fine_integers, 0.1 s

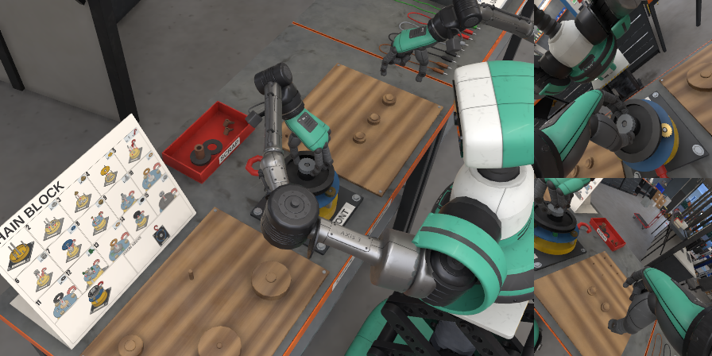R 363 -264 1104, 1 0 -100, 94 34 1, 47, tips 15 4 124, 15 89 126, 7 43 74, -10 40 66, -21 39 59. L 429 66 1039, 0 0 -100, 100 0 0, 32, tips 16 -21 125, 24 -68 125, 5 -69 125, -10 -43 56, -22 -42 51. Base. Camera 23 837 2048, 35 -53 -77, -83 -56 0
36326,-26422,110371,17980,25669,169,4705,1486,428,12431,1462,8933,12555,659,4332,7386,-1029,3964,6571,-2115,3909,5925,42902,6644,103924,-22228,-22140,26,3246,1582,-2128,12453,2397,-6814,12515,540,-6935,12486,-1004,-4343,5552,-2196,-4167,5054,0,0,0

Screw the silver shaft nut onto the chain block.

36244,-26400,110400,17976,25666,167,4727,1502,451,12434,1455,8977,12546,660,4333,7370,-996,3977,6545,-2073,3899,5919,42870,6659,103988,-21799,-22584,-103,1786,1581,-2729,12353,2347,-6564,12465,589,-6686,12436,-1016,-4370,5540,-2156,-4168,5048,-4,-3,-2
